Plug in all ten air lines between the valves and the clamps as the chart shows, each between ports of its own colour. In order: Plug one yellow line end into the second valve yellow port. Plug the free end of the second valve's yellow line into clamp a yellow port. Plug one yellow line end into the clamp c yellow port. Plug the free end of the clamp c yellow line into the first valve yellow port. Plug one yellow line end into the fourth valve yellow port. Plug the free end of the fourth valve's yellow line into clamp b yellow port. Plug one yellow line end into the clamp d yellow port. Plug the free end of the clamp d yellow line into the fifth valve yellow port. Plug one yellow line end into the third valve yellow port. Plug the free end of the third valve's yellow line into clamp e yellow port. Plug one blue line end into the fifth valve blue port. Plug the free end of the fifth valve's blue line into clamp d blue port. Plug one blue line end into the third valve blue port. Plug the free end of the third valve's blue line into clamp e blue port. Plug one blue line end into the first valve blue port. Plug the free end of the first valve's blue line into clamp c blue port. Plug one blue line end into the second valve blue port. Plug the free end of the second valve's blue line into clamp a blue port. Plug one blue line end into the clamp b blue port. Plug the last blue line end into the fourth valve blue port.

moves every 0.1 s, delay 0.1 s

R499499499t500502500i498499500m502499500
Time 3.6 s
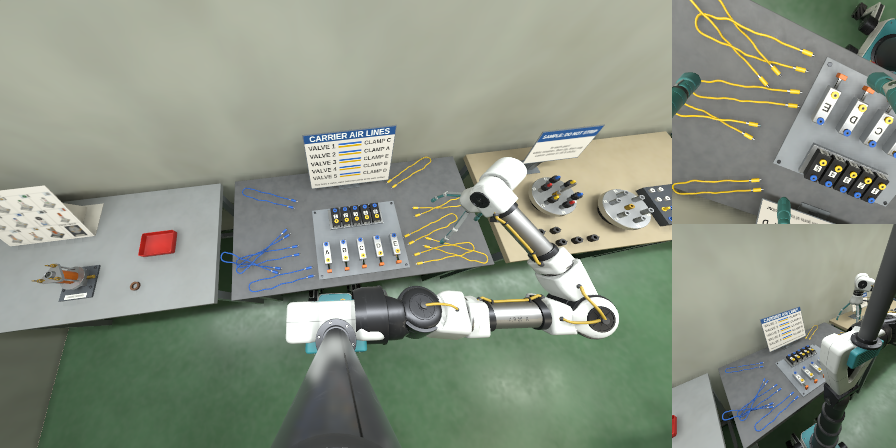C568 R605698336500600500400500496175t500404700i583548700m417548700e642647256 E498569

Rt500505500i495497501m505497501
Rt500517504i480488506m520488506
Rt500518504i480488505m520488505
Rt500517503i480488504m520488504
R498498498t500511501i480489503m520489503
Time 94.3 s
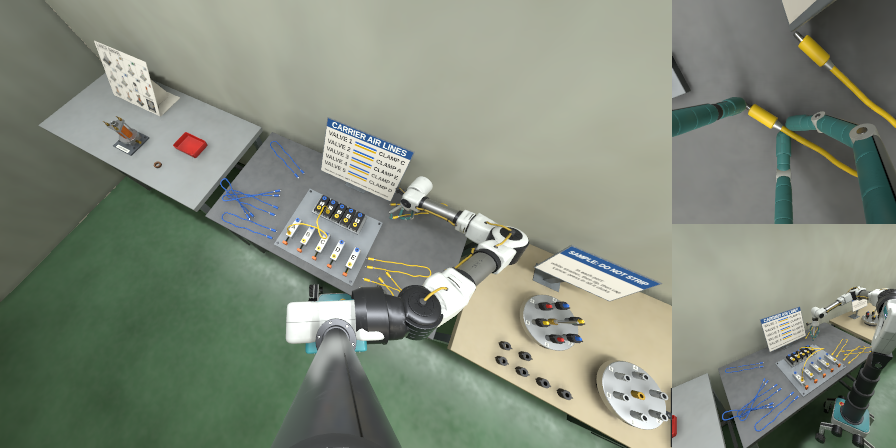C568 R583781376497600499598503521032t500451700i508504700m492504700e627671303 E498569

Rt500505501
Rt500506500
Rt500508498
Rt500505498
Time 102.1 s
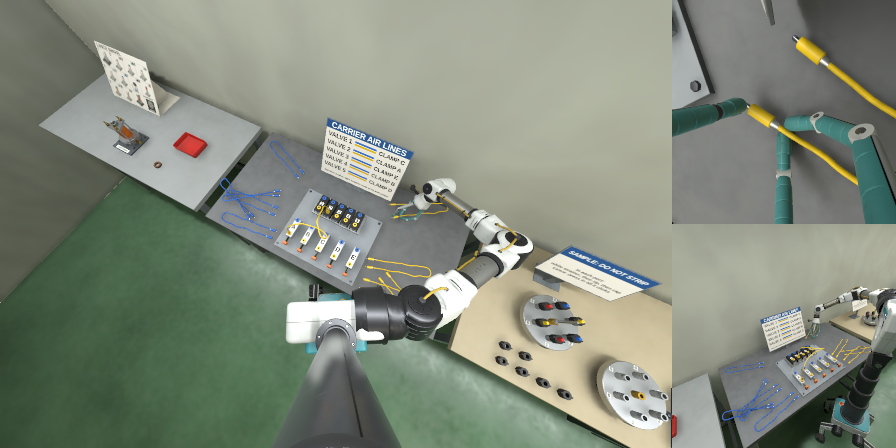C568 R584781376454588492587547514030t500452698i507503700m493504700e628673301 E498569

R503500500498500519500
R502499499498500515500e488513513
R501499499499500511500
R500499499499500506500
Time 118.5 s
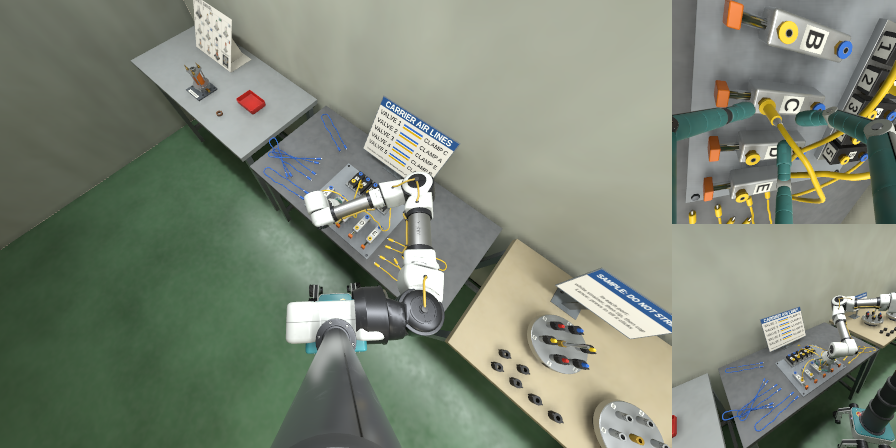C568 R509759370541588524574453547042t500458699i517510699m483510699e565665348 E498569

Rt500495500
R499497499
R499489499
R499478499
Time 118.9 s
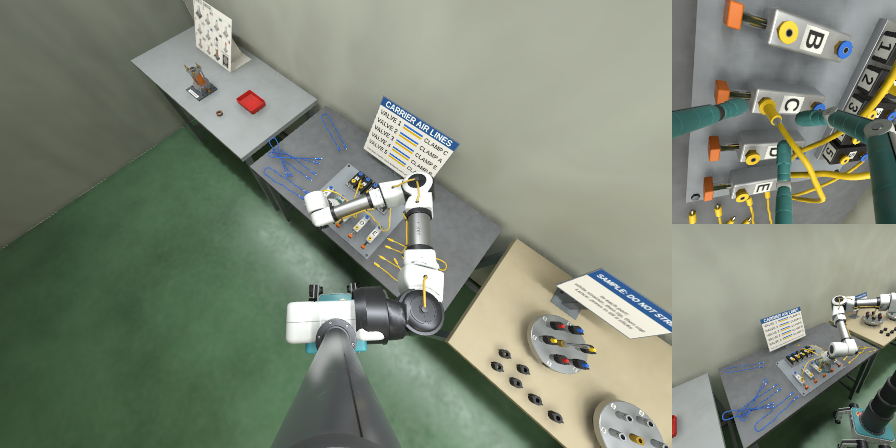C568 R509758370541588524574453547045t500453699i517510699m483510699e566665348 E498569

R499468499
R499462499e505477501
R499456499e504474501
R499451499e506471500
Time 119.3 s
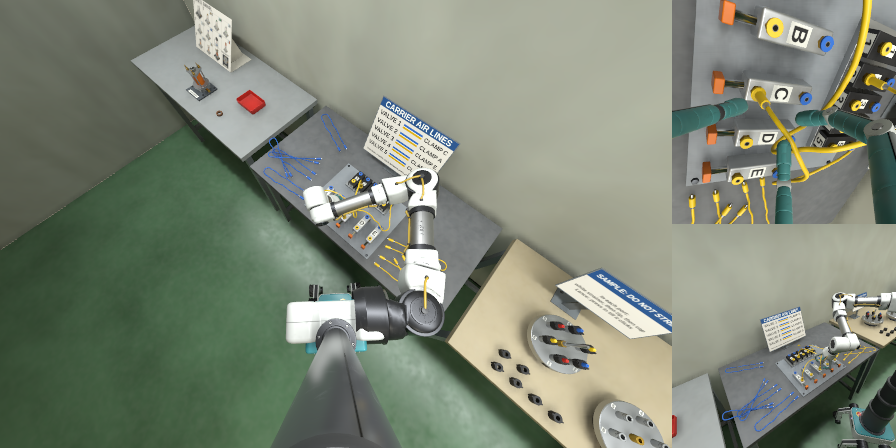C568 R509746370541588524574453547045t500453699i517510699m483510699e567658348 E498569

R499446499
R499443499
R499443499e497436496
R499445498e493423492
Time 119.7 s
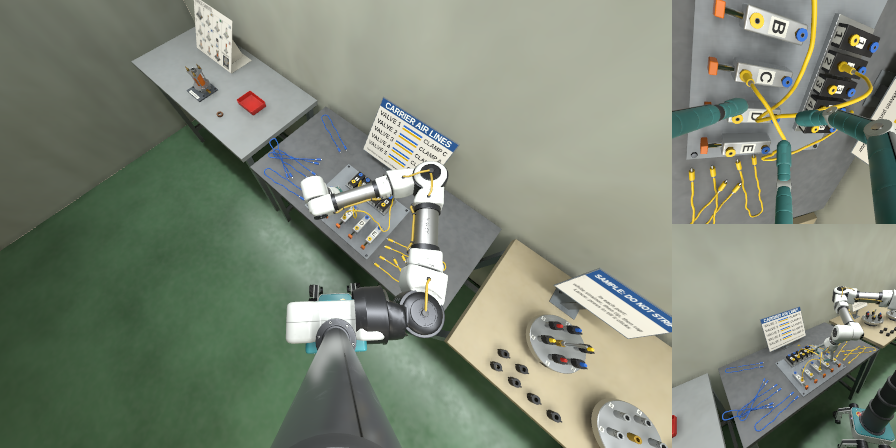C568 R509729370540588524574453547045t500453699i517510699m483510699e569647348 E498569

R498451498e493426489
R498462497e497455490
R499477499e500477494
hold
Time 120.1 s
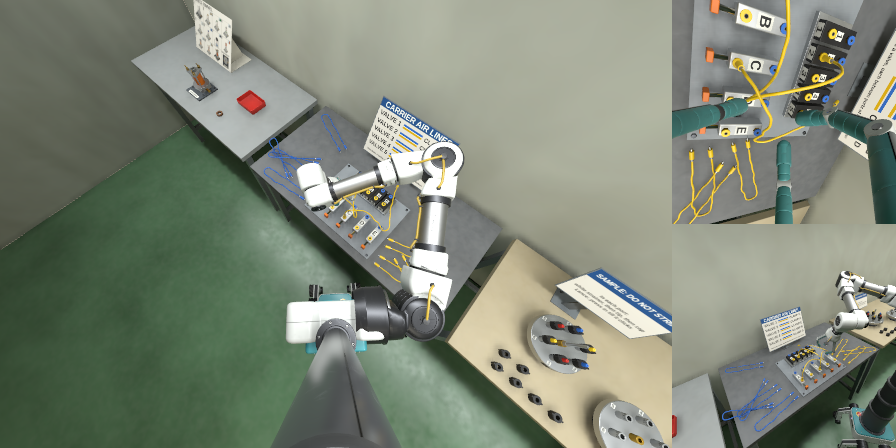C568 R509714370541588524574452547045t500453699i517510699m483510699e567625345 E498569

hold
hold
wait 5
R501499500500498500500
R503499501499496500500
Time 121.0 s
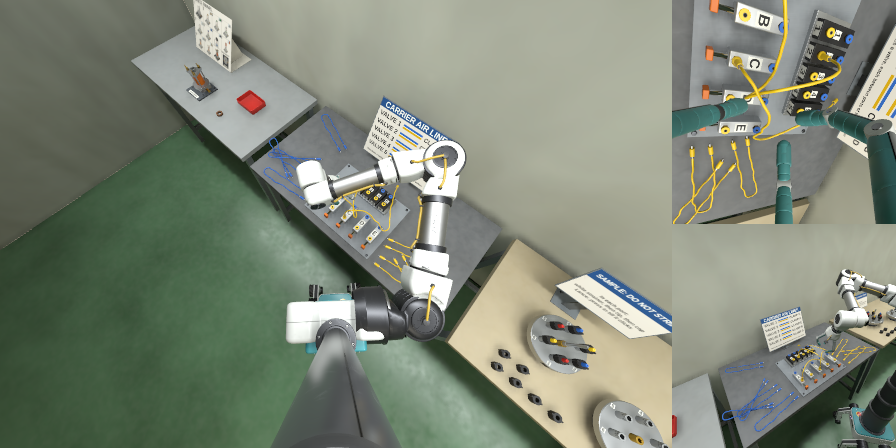C568 R509713370541588524574453547045t500453699i517510699m483510699e567625345 E498569

R505499501499494501500
R506499502498493501500
R507499502498492501500
R508499503498490501500
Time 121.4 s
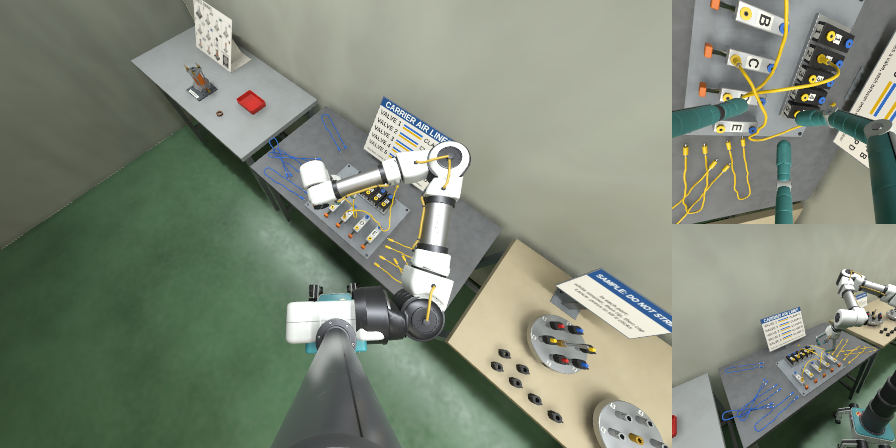C568 R511713371538589525571454553045t500453699i517510699m483510699e571625344 E498569

R511499505497486502500
R515498507496482502500
R518498509495479502500
R519498510494478502500
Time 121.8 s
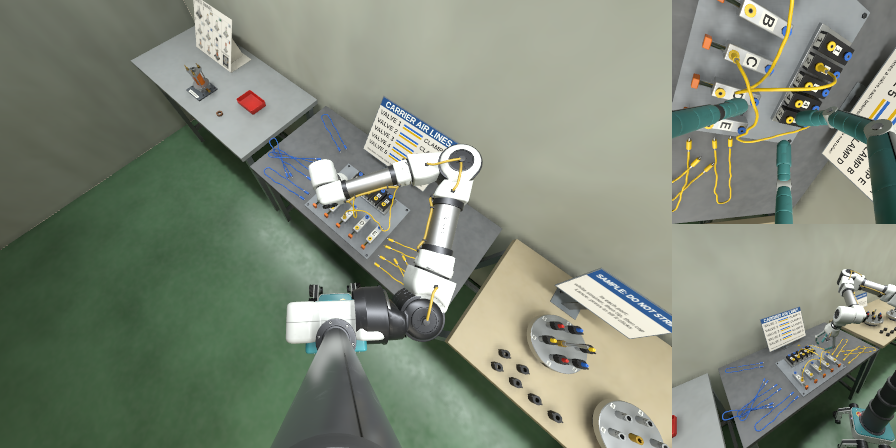C568 R514714373533590527564457564045t500453699i517510699m483510699e578626342 E498569

R519499510494478501500
R519499510494478501500
R519499510494478500500e532505484
R519498510494477500500e530503483
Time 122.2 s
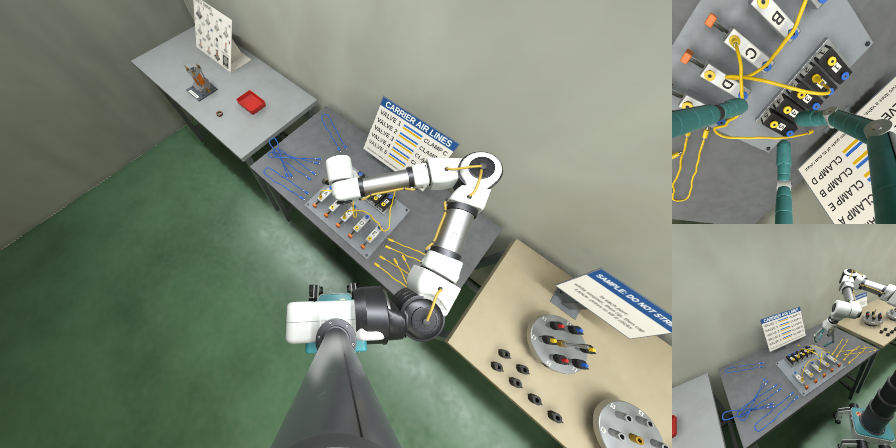C568 R520714377524593528545464582045t500453699i517510699m483510699e590628337 E498569

R519498510494477499500e529503483
R518498510494477499500e526504484
R518499510495478499500e523504485
R518498511495478499500
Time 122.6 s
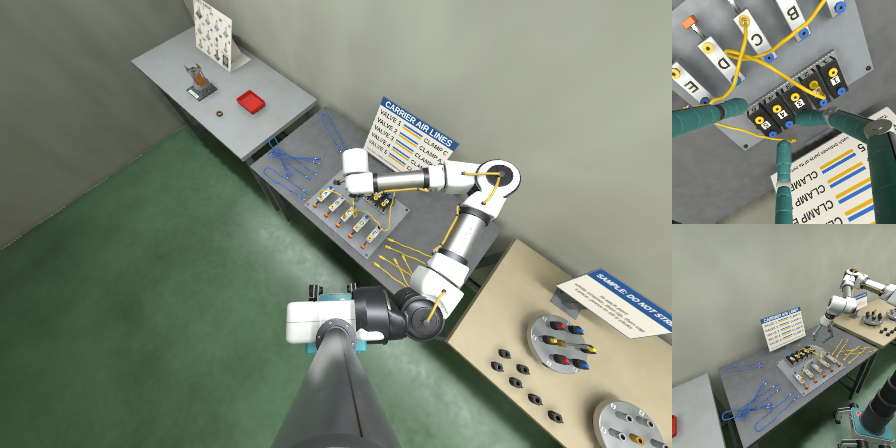C568 R527713381516595527517471594045t500453699i517510699m483510699e601629331 E498569

R518498511495478498500
R518498511495477497500
R517499510495477497500
R517499510495477497500
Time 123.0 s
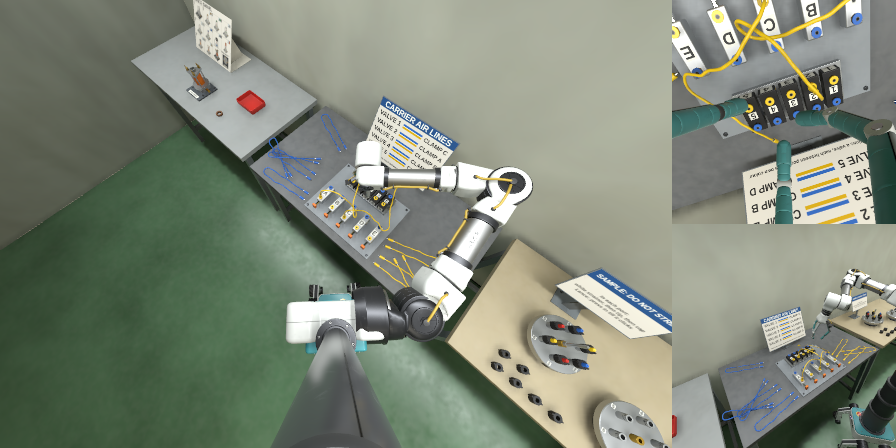C568 R533713385511596524491477597045t500453699i517510699m483510699e607630327 E498569

R518498510495478496500
R518498511495478496500
R517499511496478495500
R517499510496477495500e507500494
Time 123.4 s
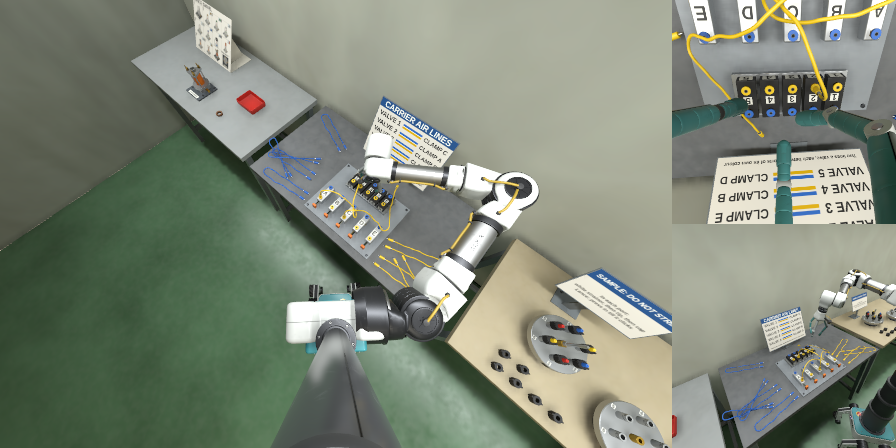C568 R539713388509597521468483593045t500453699i517510699m483510699e609631325 E498569

R517499510497477495500
R517498510497477495500
R517498510497478495500
R517499510497478494500
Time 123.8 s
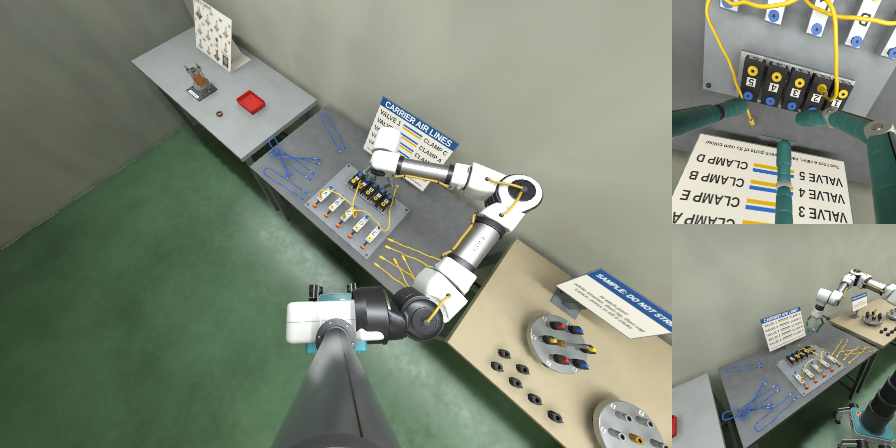C568 R545714392509598519443489581045t500453699i517510699m483510699e611631323 E498569

R516499510498478494500
R516499509499477494500
R516498509499477494500
R517498509499477494500e506500494
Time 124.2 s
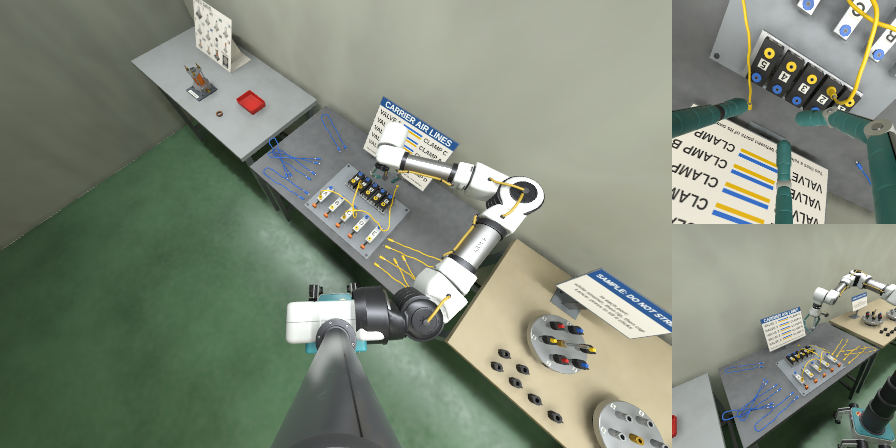C568 R551714396510598519423496563045t500453699i517510699m483510699e612632322 E498569

R517498509499478494500e506500494
R517499509500478494500e507501493
R516499509501478494500e508504493
R517499509501477494500e508502492
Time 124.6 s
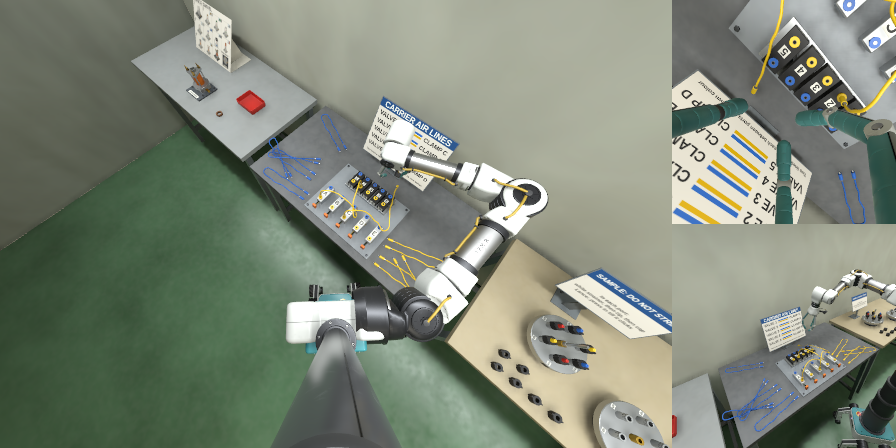C568 R558713400512597521407503537045t500453699i517510699m483510699e614632320 E498569

R517499509501477494500e509505492
R517499509501477494500e509503491
R516499508502478494500
R517499508503478494500
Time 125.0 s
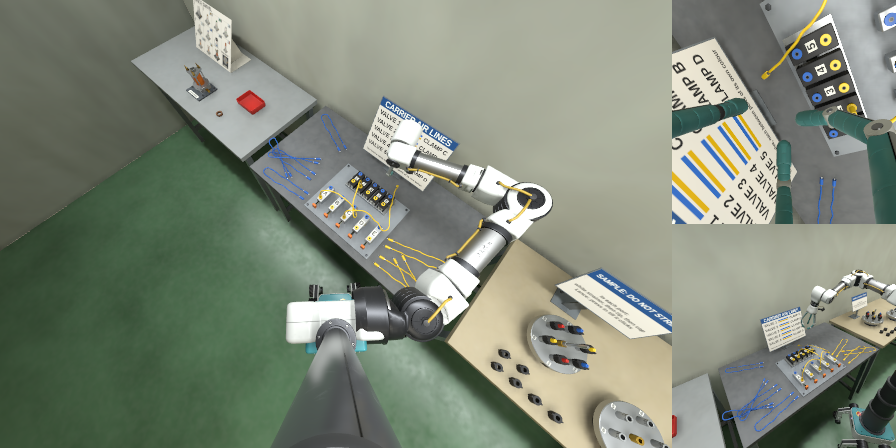C568 R564713404512596525401509510045t500453699i517510699m483510699e617633317 E498569

R517498508503478495500
R517499508503477495500
R517499508503477495500
R517500508504477495500
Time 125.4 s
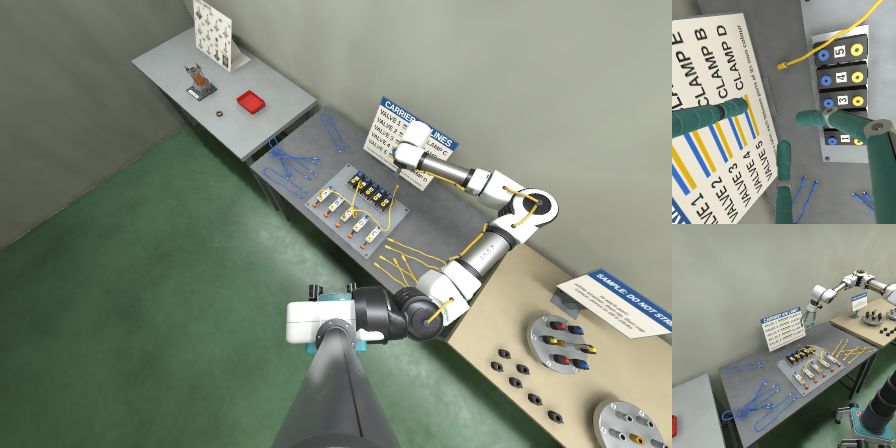C568 R570713408510594532403516484045t500453699i517510699m483510699e621635313 E498569

R517501508504478495500
R518503508504478496500
R518506509505478496500
R518510509505477497500e513509483
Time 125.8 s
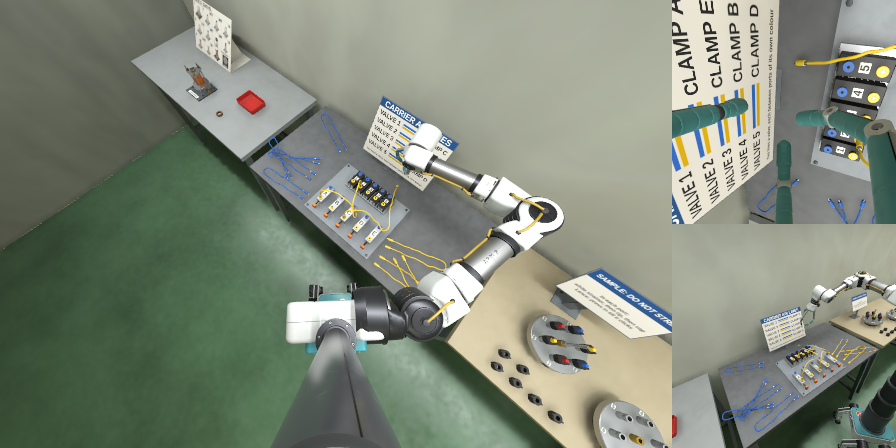C568 R576714411506593537410521462045t500453699i517510699m483510699e624637310 E498569

R518516508505478497500
R517523507505479497500
R512532505504483498500
R508539503503489498500
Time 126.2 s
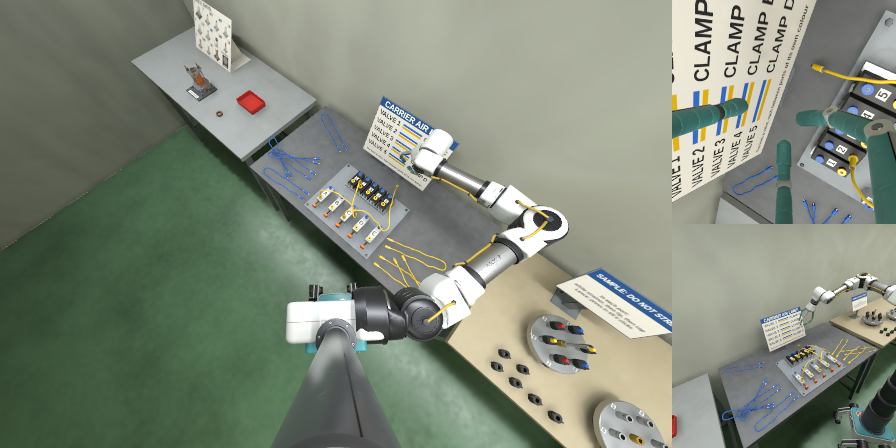C568 R582721415498590543426528439045t500453699i517510699m483510699e628642304 E498569

R504542502502494499500
R500543500
R499544499e498513505
R499544498
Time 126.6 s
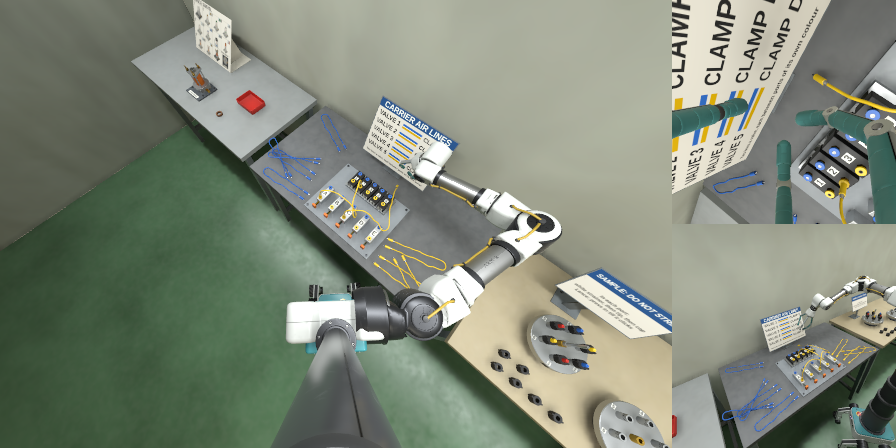C568 R584735417496589544431530434045t500453699i517510699m483510699e628647306 E498569

R499544498
R499544498
R499543499
R499543499
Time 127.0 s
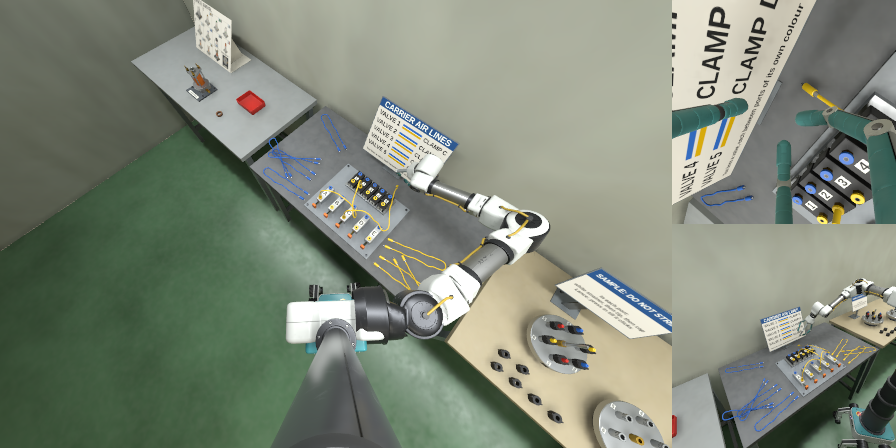C568 R584750416496589544431530434045t500453699i517510699m483510699e626651308 E498569

R499543499
R499542498e492518510
R498537498
R499530498
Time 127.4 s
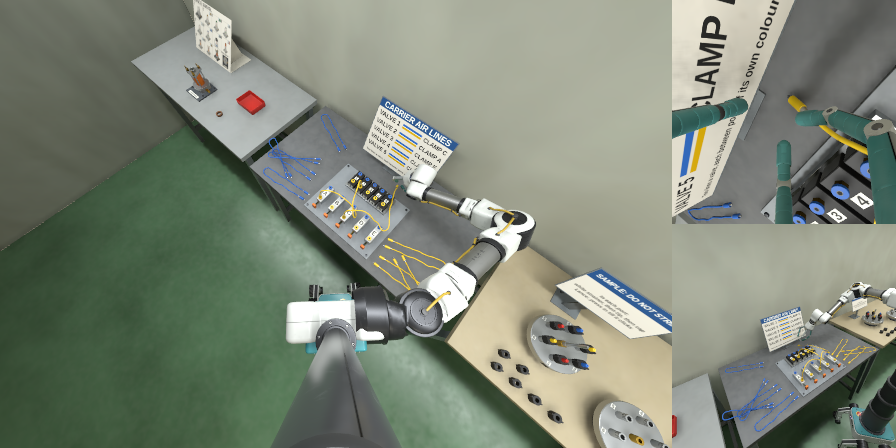C568 R584767416496589544431530434045t500453699i517510699m483510699e623659312 E498569

R499518499
R499508499
hold
hold
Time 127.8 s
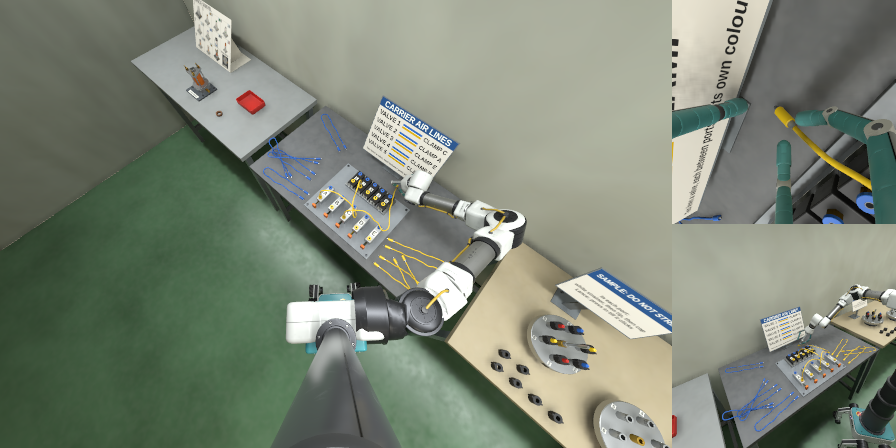C568 R584773416496589545431530434045t500453699i517510699m483510699e622661313 E498569

hold
hold
R496502498500501499500
R492506498500501498500
R490509498500501498500
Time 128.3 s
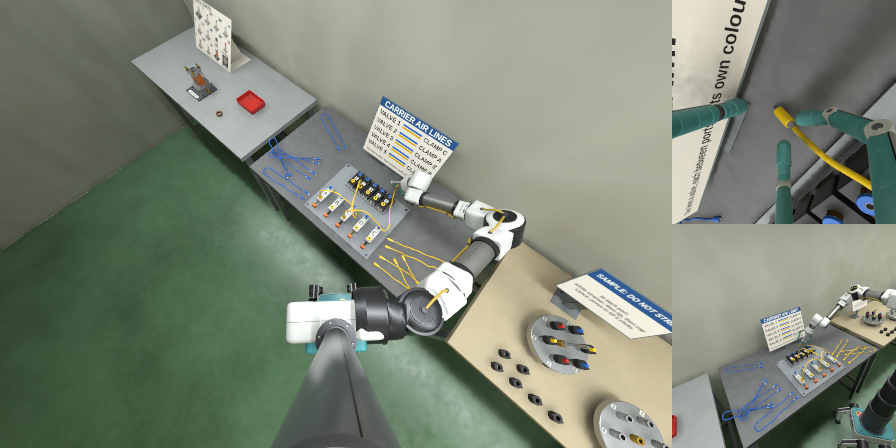C568 R583774416497589545431530434045t500453699i517510699m483510699e621662314 E498569

R491510498
R493509498501501499500
R495509497
R496506497
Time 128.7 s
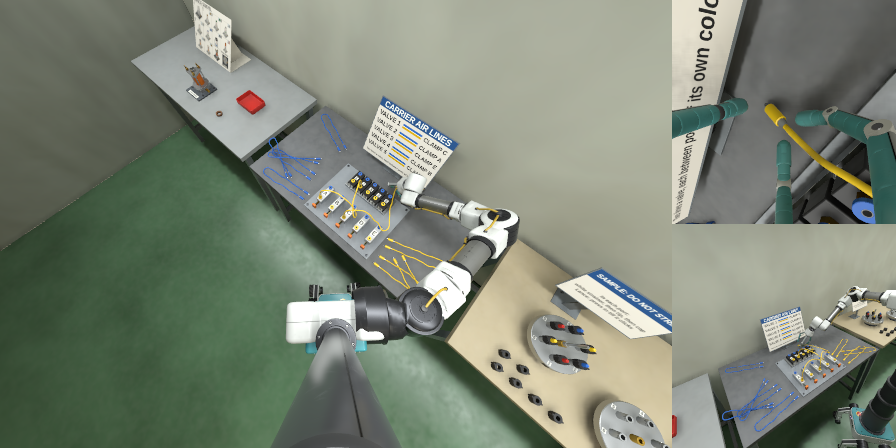C568 R581778416498589545430531435045t500453699i517510699m483510699e620665315 E498569

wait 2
R499499499
hold
Rt500509500i496498501m504498501
hold
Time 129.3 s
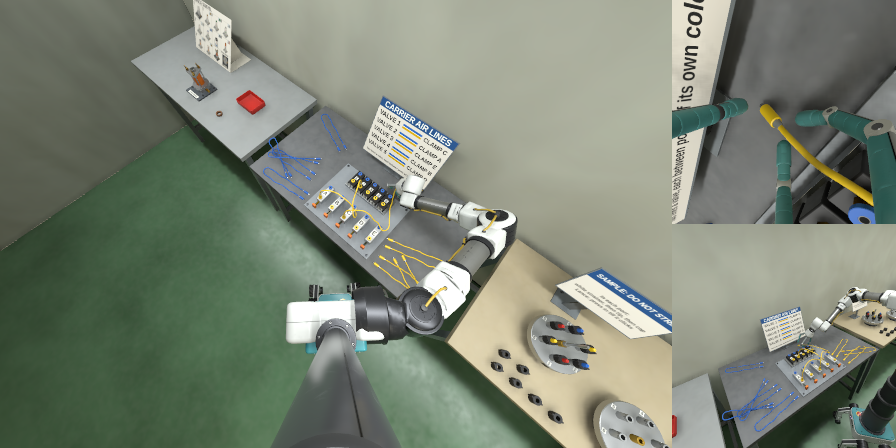C568 R580779416499589545430532436045t500453699i517510699m483510699e620665315 E498569

Rt500509500i495497501m505497501
Rt500508500i494497500m506496500
Rt500508500i493496499m507496499
Rt500506500i494497499m506497499
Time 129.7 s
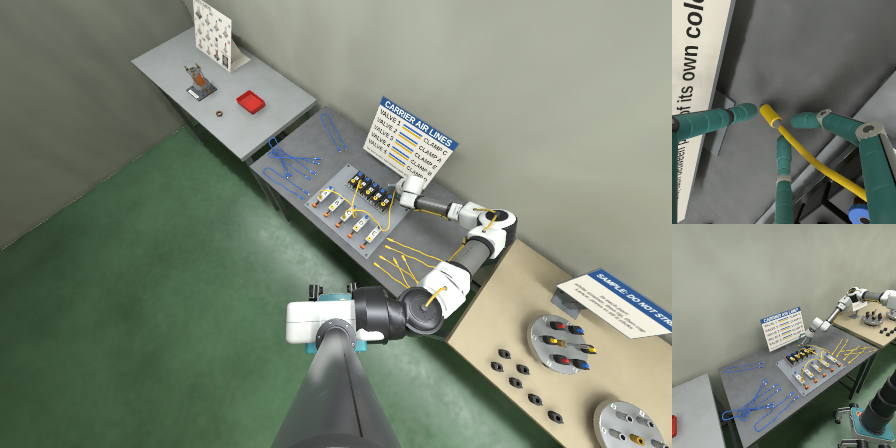C568 R580779416499589545430532436028t500465699i512507700m489506700e620665315 E498569

hold
Ri498499500
Rt500501500
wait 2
R501498500
R502497501
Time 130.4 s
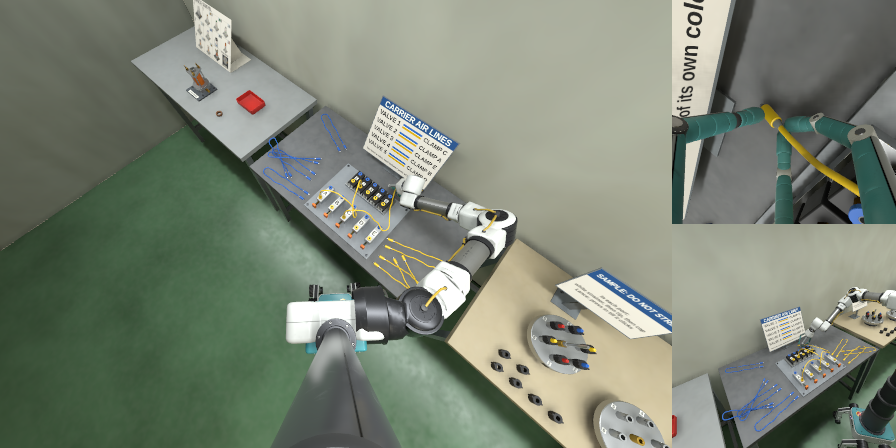C568 R580779416499589545430532436016t500471699i506504700m494503700e620665315 E498569

R503496503
R503496503
R502497502
hold
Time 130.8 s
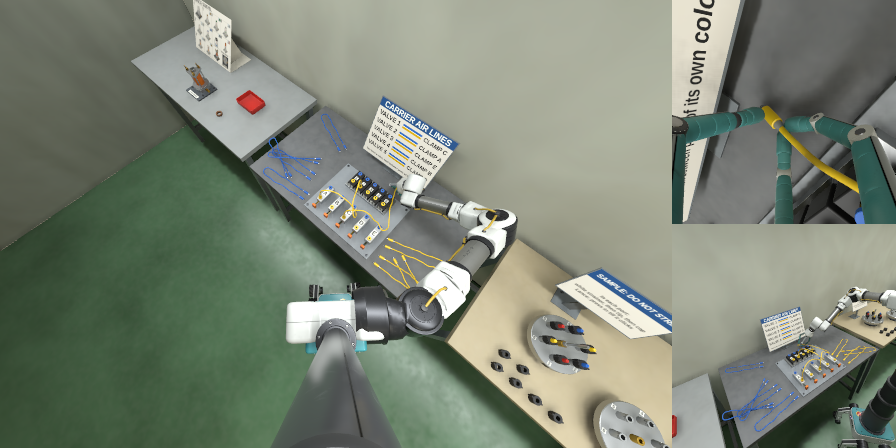C568 R582778417498589545430532435016t500471699i506504700m494503700e620665315 E498569

hold
hold
Rt500506501
Rt500504502
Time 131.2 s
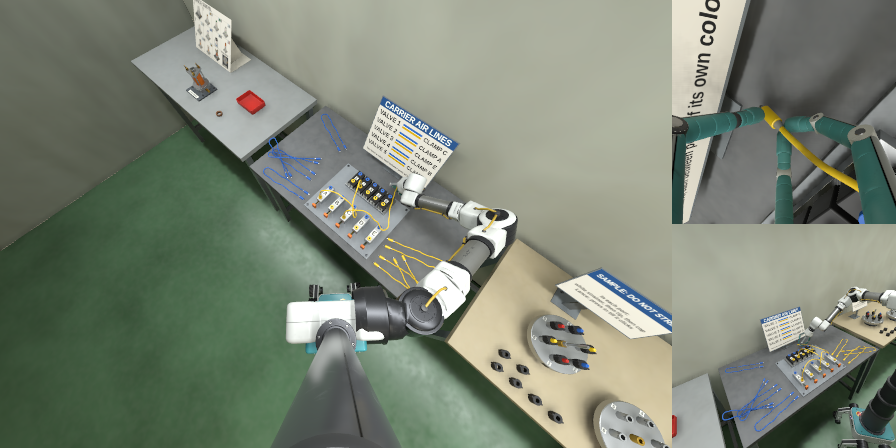C568 R582778417498589545430532435016t500471699i506504700m494503700e620665315 E498569

Rt500505501
Rt500507500
Rt500508499
Rt500508499
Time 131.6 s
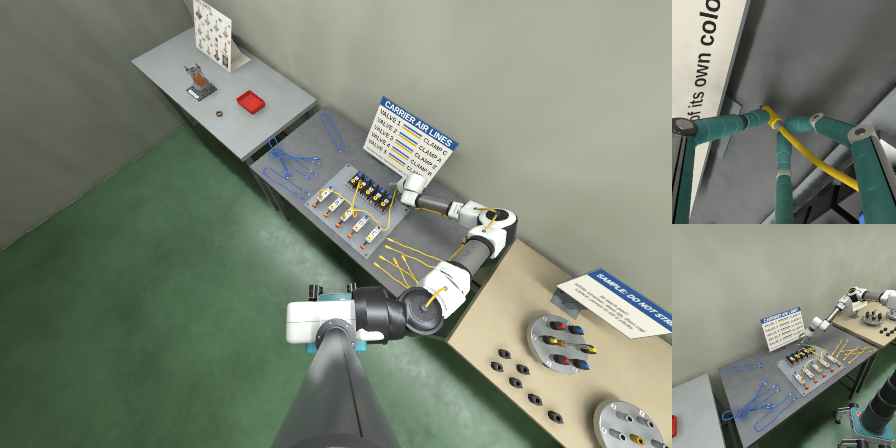C568 R582778417499589545430532436010t500480701i506504700m494504700e620665315 E498569

Rt500509499i499499499
Rt500509498i499498498m501498499
Rt500510498i498496498m501497499
Rt500511497i497493498m502495499
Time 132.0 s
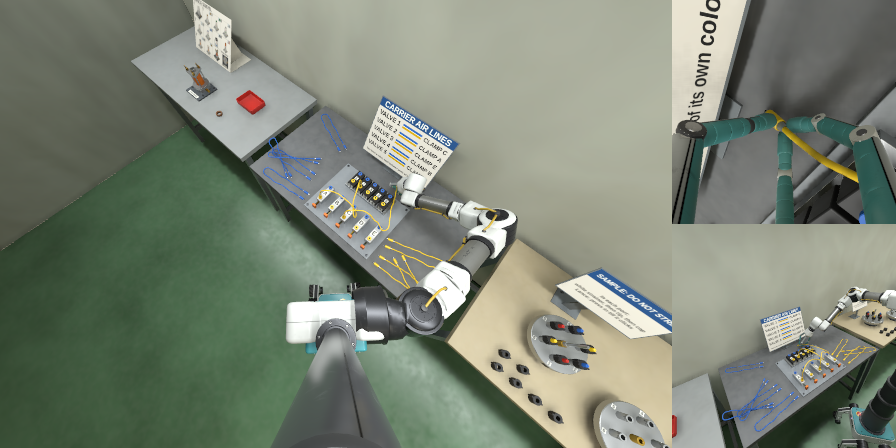C568 R582778417499589545430532436008t500485701i507506700m494505700e620665315 E498569

Rt500512497i495490498m502494499
Rt500512496i495488497m503493498
hold
Rt500505498i496496498m505497498
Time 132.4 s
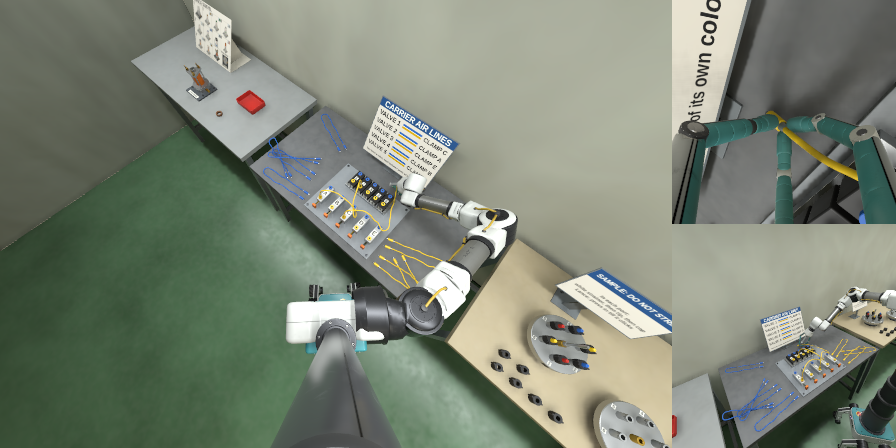C568 R582778417499589545430532436007t500487700i507505700m493504700e620665315 E498569

Rt500512496i487492494m513493495
R499498499t500519493i479487490m521488490
R499490499t500521492i476484488m523486488
R499482499t500518493i480486490m520488490
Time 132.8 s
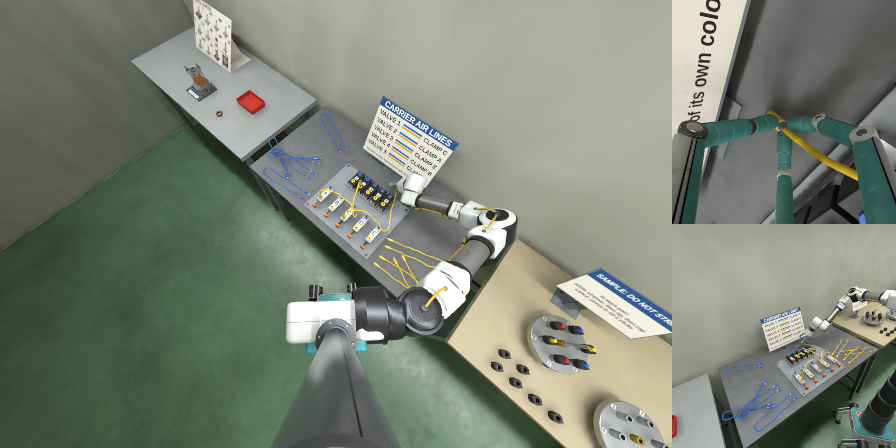C568 R582778417499589545430532436005t500488700i506506700m495504700e620664315 E498569

R499476499499500500500t500514495i483488492m516490492
R498475498
R499482498
hold
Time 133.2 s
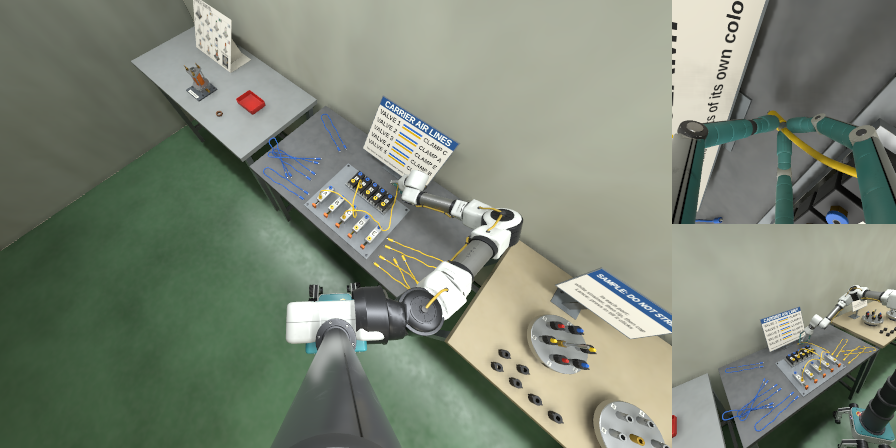C568 R582772417498589545430531435005t500488699i506505700m494504699e621661314 E498569

R499496499
hold
hold
hold
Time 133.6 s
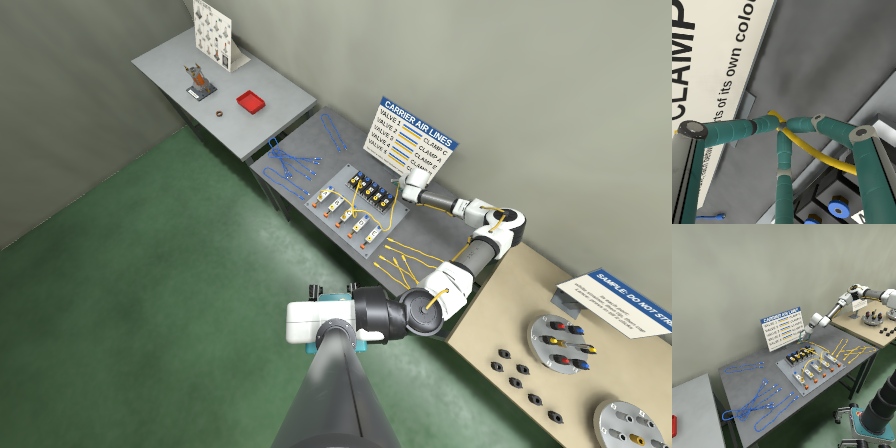C568 R582770417498590544430531435005t500488699i506505700m495504699e622660314 E498569

hold
R499498499
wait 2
R497489499499501500500
R495478500498503500500e498487504
R493463501496506501500
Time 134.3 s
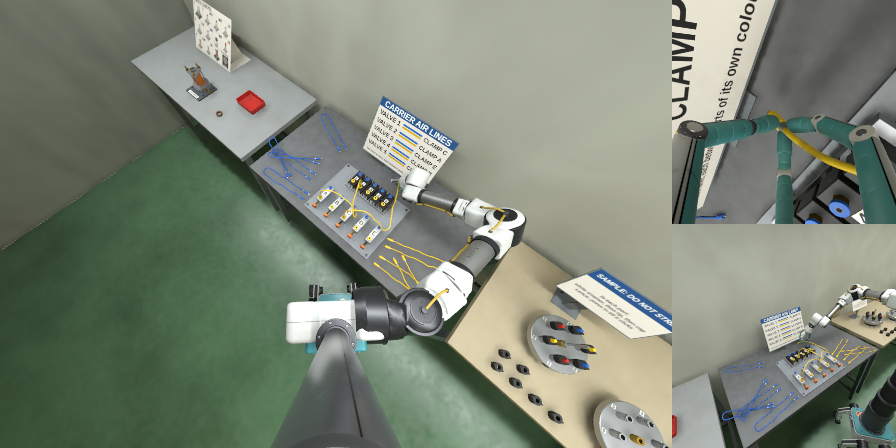C568 R582769417499590544430531435005t500488699i506505700m495504699e621660314 E498569

R490452500494508502500
R489443500492510503500
R488437501492511503500t500515495i482488491m517489492
R487433501491511503500e492469508
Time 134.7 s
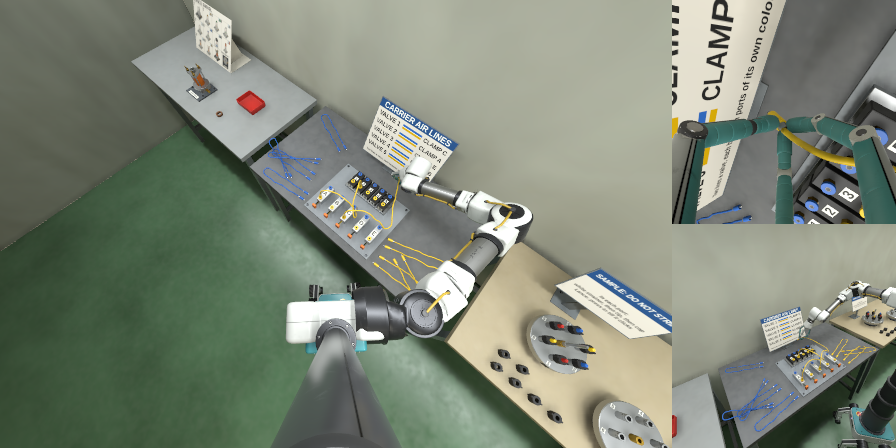C568 R579753418500592538423525441005t500488699i506505700m495504699e621651315 E498569

R486433501491511503500t500517494i480487490m519488491e489468510
R484433501490513504500t500519493i478485489m521487489
R481437502489514505500t500520493i477485488m522486489
R475445504488516506500t500517494i480487490m519488491
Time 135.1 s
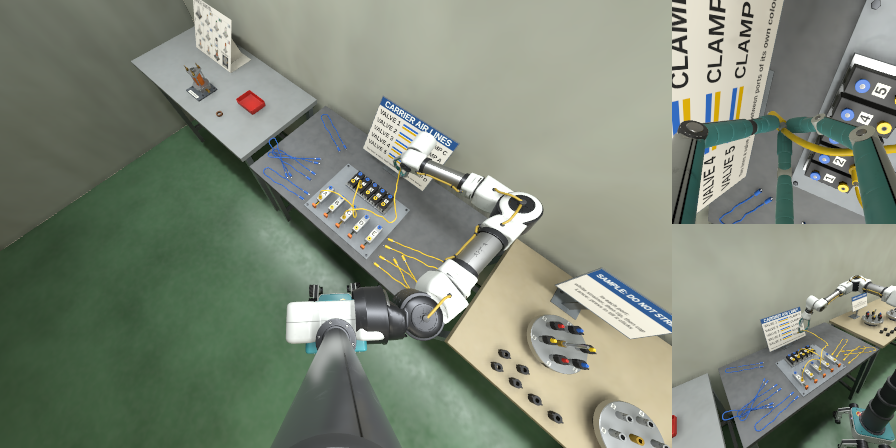C568 R575730418501596528414515451005t500488699i506505700m495504699e617639319 E498569

R469455504488516507500t500515494i482488491m517490492
R464467505488517508500t500514495i484489492m516490493
R462476504488517509500e469489524
R461485504488517510500
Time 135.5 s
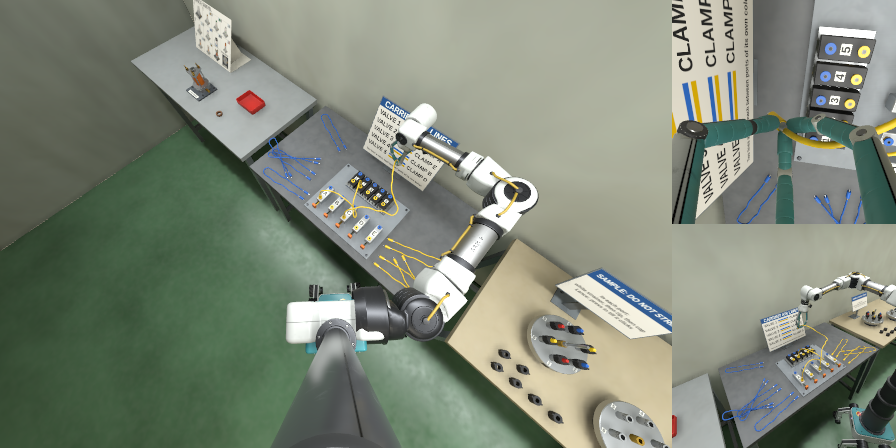C568 R564716419496599515406501467005t500488699i506505700m495504699e607634327 E498569

R459491505489517510500
R458495505489517511500
R457498505490517512500
R457498504491517513500e478507515
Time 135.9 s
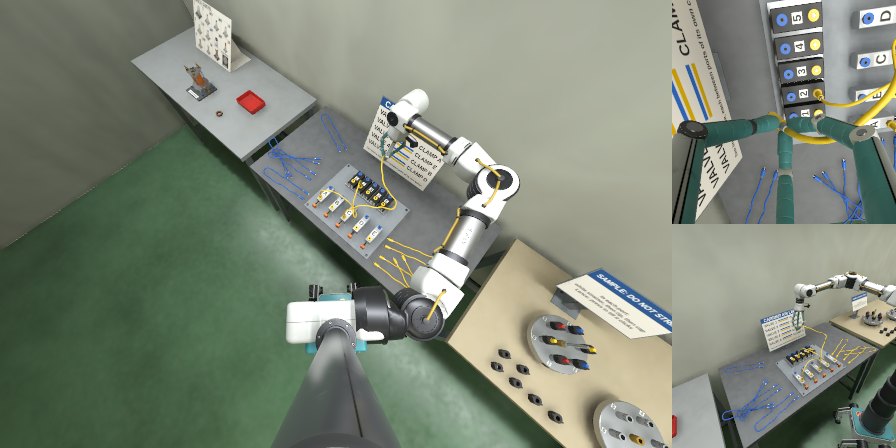C568 R550713420486599503402486488005t500488699i506505700m495504699e597634334 E498569

R457499503492517514500e481506513
R456499504493516514500
R456501503494516514500
R457509503495515514500
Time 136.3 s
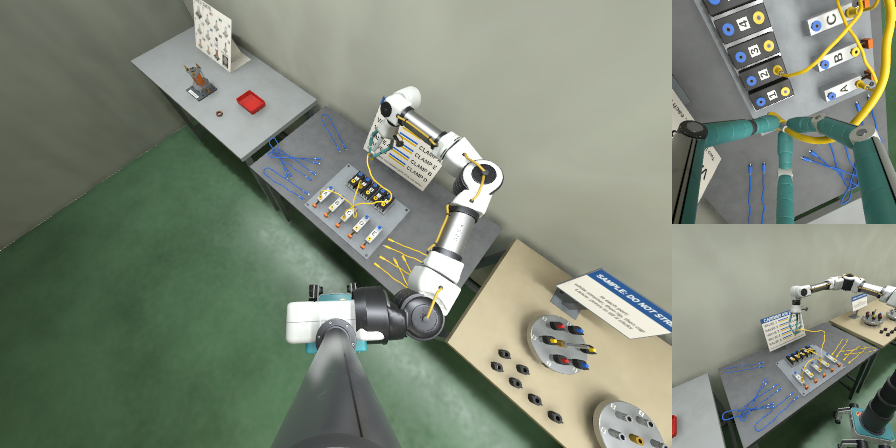C568 R534713421470595498405470510005t500488699i506505700m495504699e591636338 E498569

R461517502495514514500
R471527501497510511500
R482533500498506507500e497520503
R492537499500503503500
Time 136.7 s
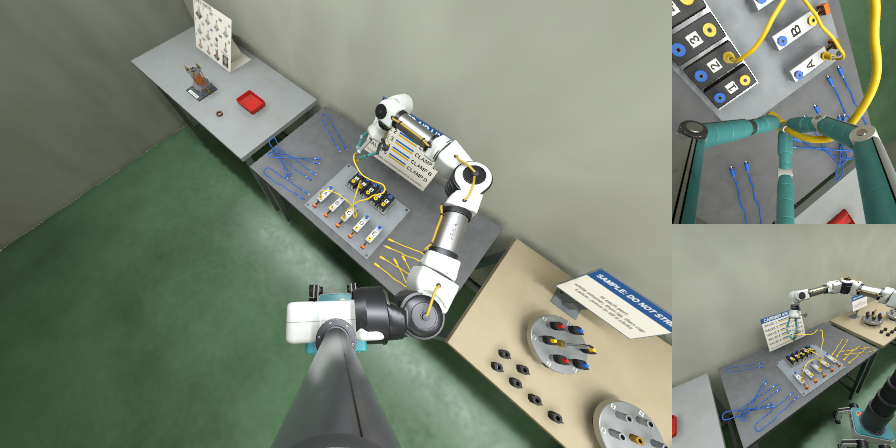C568 R522718422457590498412459525005t500488699i506505700m495504699e590641339 E498569

R497538499
R499538499
R499537499
R499537499
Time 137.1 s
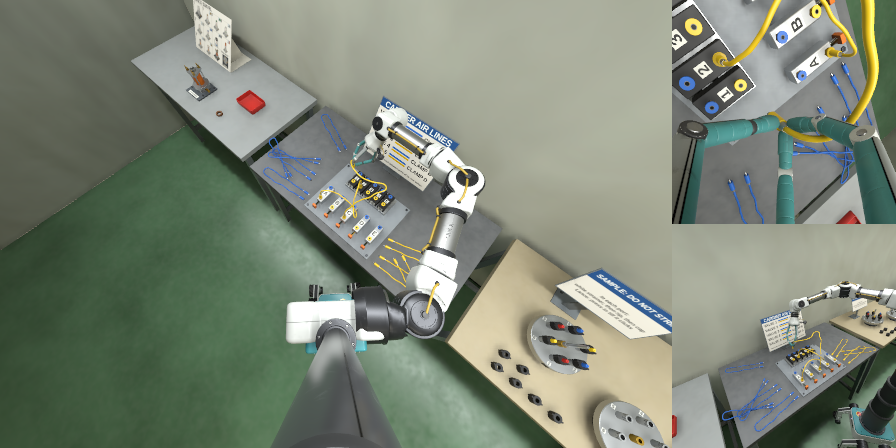C568 R520731423454589499414456527005t500488699i506505700m495504699e589648340 E498569

R499536498e494519503
R499534498e492519504
R499529498e492517504
R499518498e494513503
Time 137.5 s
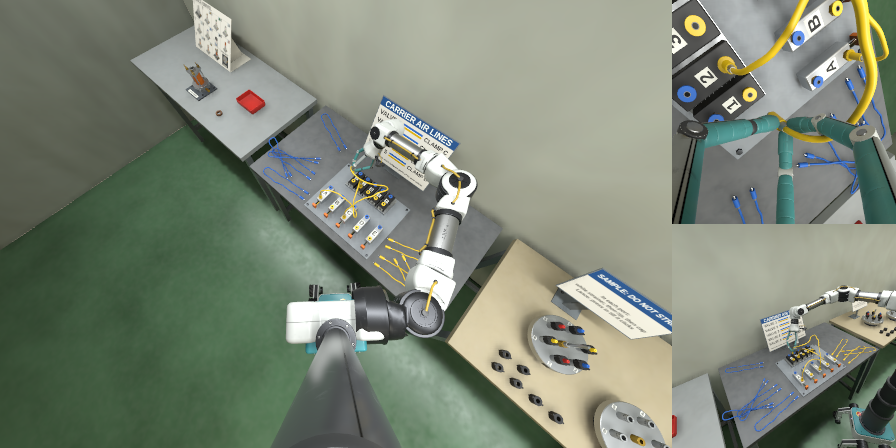C568 R520745423454589499414456527005t500488699i506505700m496505699e587655341 E498569

R499509498e496508502
Re498504501
hold
hold
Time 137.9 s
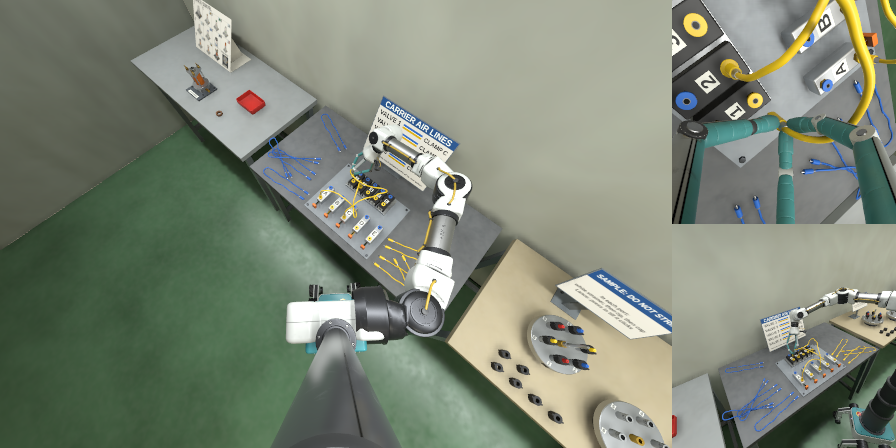C568 R520749423454589499414456527005t500488699i506505700m496505699e587657341 E498569

R501504499498499499500
R502511499497498499500
R502516499496498499500
R502516499496498500500
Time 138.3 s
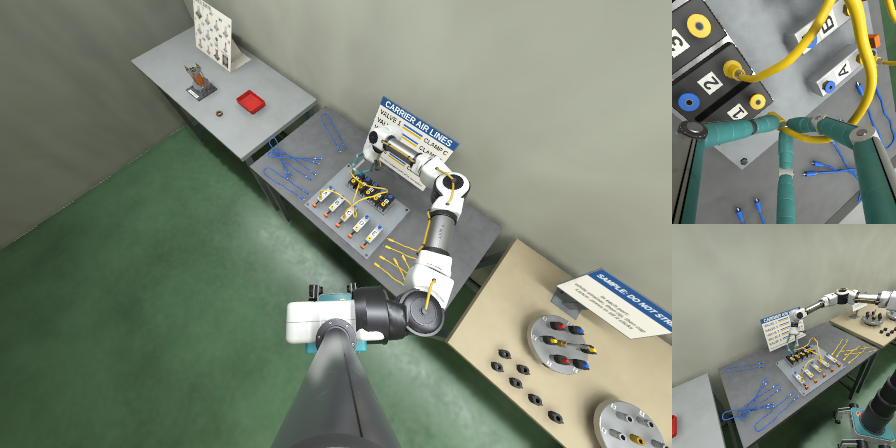C568 R521752423455589496413457527005t500488699i506505700m496505699e584659343 E498569

R501513498497499500500
R500510498
R499508498
R499507499
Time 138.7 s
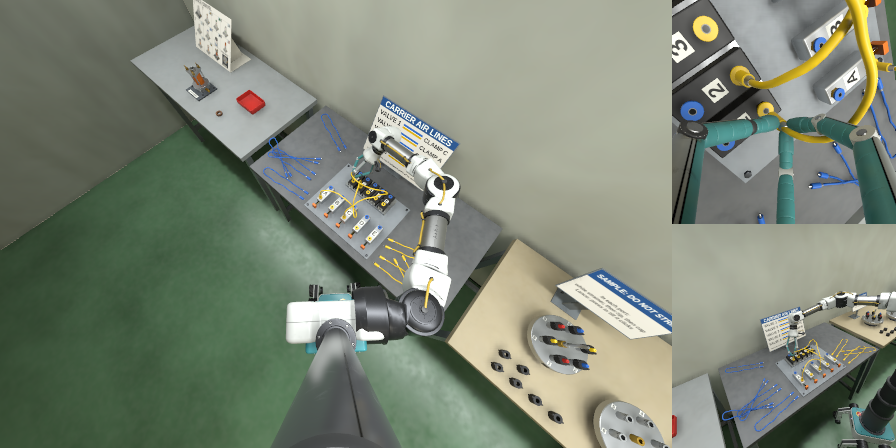C568 R521756422455589493413458527005t500488699i506505700m496505699e581662343 E498569

R499506499
R499506498t500515495i482488492m516488492
R499506498t500517494i480486490m518487491
Rt500518494i478485489m520485490
